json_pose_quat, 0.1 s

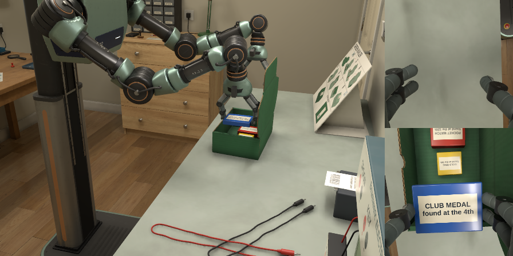R 618 -104 121, 6 22 -97, 99 -11 3, 84, tips 0 -52 146, 12 49 147, -12 49 147. L 621 308 119, 1 -23 -97, -98 20 -6, 81, tips 0 50 145, 12 -48 147, -12 -48 146. Base. Camera 774 -1270 601, -24 88 -41, 97 26 0
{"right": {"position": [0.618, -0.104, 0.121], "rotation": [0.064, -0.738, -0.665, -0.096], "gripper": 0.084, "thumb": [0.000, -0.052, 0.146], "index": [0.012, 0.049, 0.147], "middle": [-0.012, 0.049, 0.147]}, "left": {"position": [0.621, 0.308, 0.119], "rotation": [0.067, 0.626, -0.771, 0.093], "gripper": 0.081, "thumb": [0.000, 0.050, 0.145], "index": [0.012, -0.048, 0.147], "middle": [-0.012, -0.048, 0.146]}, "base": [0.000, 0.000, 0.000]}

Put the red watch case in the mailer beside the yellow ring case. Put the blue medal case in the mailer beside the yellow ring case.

{"right": {"position": [0.623, -0.105, 0.098], "rotation": [0.063, -0.738, -0.665, -0.096], "gripper": 0.069, "thumb": [0.000, -0.038, 0.146], "index": [0.012, 0.038, 0.147], "middle": [-0.012, 0.037, 0.147]}, "left": {"rotation": [0.066, 0.626, -0.771, 0.092], "thumb": [0.000, 0.049, 0.145]}}
